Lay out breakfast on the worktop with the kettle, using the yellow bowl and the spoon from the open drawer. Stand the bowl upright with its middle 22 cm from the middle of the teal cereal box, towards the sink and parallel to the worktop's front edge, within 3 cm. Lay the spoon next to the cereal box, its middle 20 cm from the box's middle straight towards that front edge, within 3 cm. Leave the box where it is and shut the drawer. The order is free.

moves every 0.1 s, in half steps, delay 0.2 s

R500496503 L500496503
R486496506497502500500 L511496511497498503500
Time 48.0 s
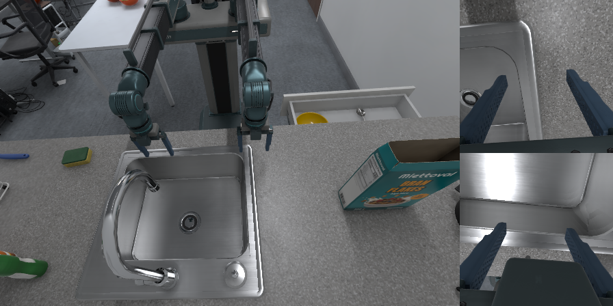C556 R425655354500600500400500499080e424592380 L508655355500600500600500500080e509592381

R463496512494506500500 L529496525493496504494
R435494520489510500500 L550494543490492507500
R413494529486514500500 L568492556487488510496
R401492535483516500500 L580492564485488513500
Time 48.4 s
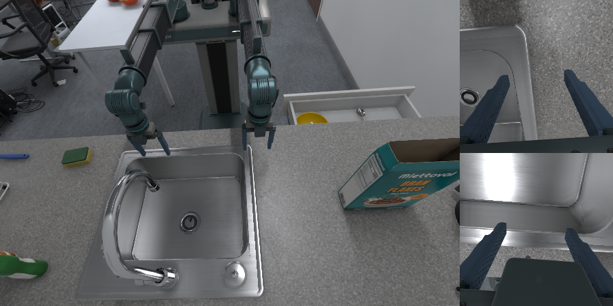C556 R416655357499600495400500504080e418592384 L515655361496600495600504504070e515592387

R399492538482516502500 L583490567483488514497
R399490541482516504500 L583488567486486514500
R399490543482518504500 L583488567486486514496
R401488549482518504500 L581486566486488514500
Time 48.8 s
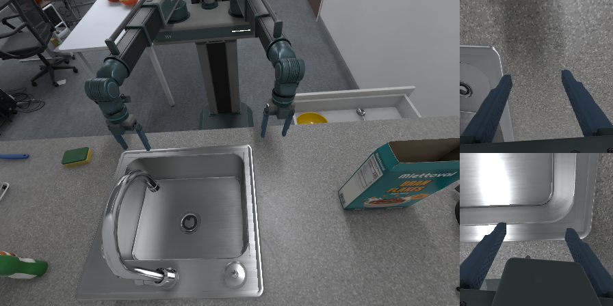C556 R397654364498599484401500514080e401592399 L531653372488598485598514512067e534592407

R403488553482518504500 L581484566486488514496
R406486556483518506500 L581482566486488514500
R407484557483518506500 L583482567486488514496
R410484563483516506500 L583480567487488516500
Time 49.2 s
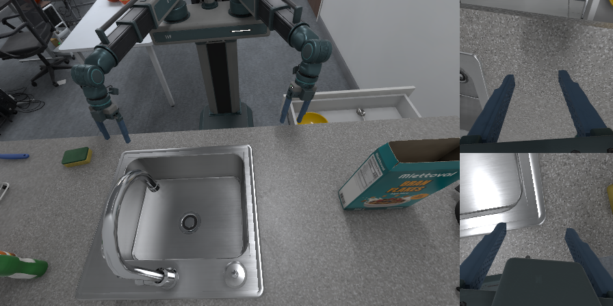C556 R374652375491595471404500528080e387592416 L550650387478593472594528519055e553592427

R411482567482518507500 L581480566487488516496
R414480570482518507500 L580478567487488516500
R417480573483518509500 L580476567489488517497
R421478577483518509500 L581476566489488517500
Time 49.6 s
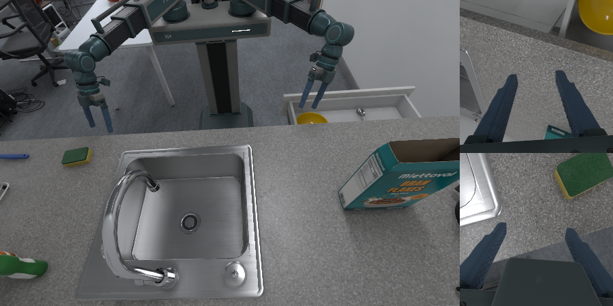C556 R356648389483590460408500540080e377592435 L567646401470587461588541524048e570592445

R426476578482520510500 L580474564489490517496
R429476584483520511500 L580474564489490517500
R430474585483518511500 L580472564489490517500
R436474585483518511500 L573474560489492517500
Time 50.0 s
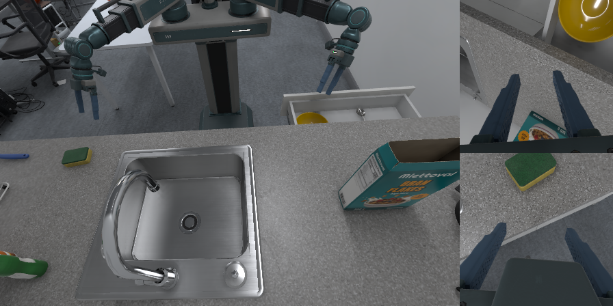C556 R340644406471583453415500552080e372592455 L585641414462579452580554527044e588592461

R443474584486518511500 L563476553492492514496
R454476575487516510500 L551480542494494511500
R465480558490512507500 L538482532494496509500
R481488537494508506500 L524488521497498506500
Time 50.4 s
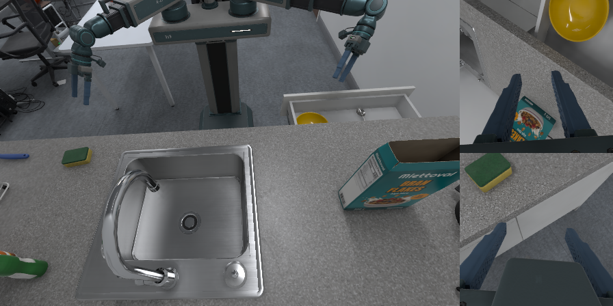C556 R330639421461576449421500561080e370592473 L596637423458573446573563527040e603592473

R490494516
L501498501
L499498501500500500500
L499498501
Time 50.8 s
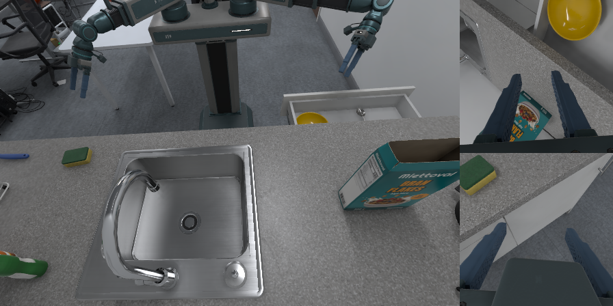C556 R328638425457574449423499564080e370592477 L600636426456571444571565527040e606592475

hold
hold
L499498501
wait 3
R501506501e501508501 L499506501e499508501
R500516503e501518501 L499516501e499518501
R499528501e500530500 L499528501e499530501
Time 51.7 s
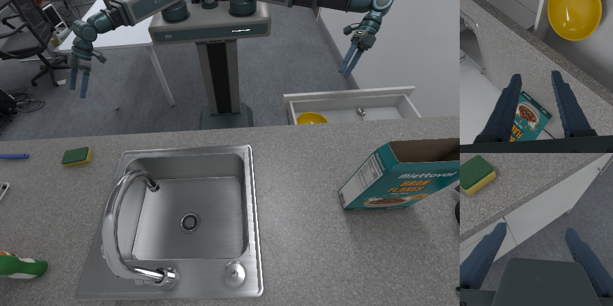C556 R328638425457574449423499564080e370592477 L599636426456571444571565527040e606592475

R499538501e499538499 L500536500e500538500
R500546500e499544499 L500546500e499544499
R500554500e496546496 L499554501e497546497
R499556501e496546496 L500556503e496546499
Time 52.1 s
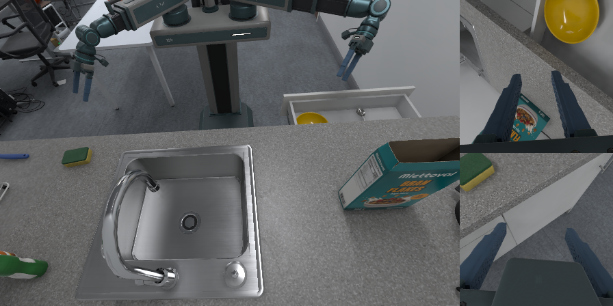C556 R328645425457574449423499564080e370600477 L599643426456571444571565527040e606600475

R499554501e497546497 L500554503e499546499
R500554503e499546499 L501552501e499546499
R501552501e499546499 L500550500e499546499
R500550500e500546500 L499550501e499546501
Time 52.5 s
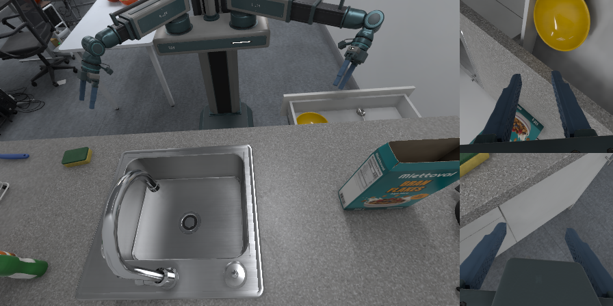C556 R328656425458575450423499564080e369610477 L599654426457572445572564528040e606610475

R499548501e500546500 L499548501e499546501
R499550501e500546500 L499548501e499546501
R499552501e499546499 L501552501e499546499
R500552500e499546499 L500550503e499546499
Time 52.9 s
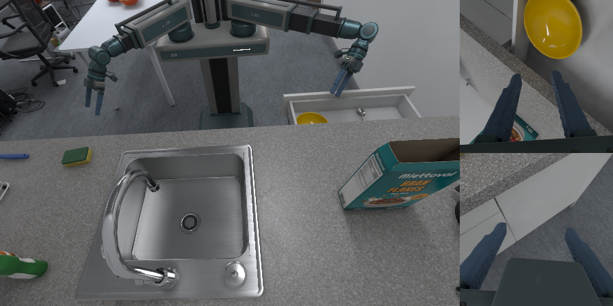C556 R328667425458575450423499564080e370620477 L599665426457572445572564528040e606620475

R500552500e499546499 L499552501e497546500
R499550501e500546500 L499548501e499546501
R499550501e500546500 L500548500e500546500
R500550503e500546500 L501550501e500546500
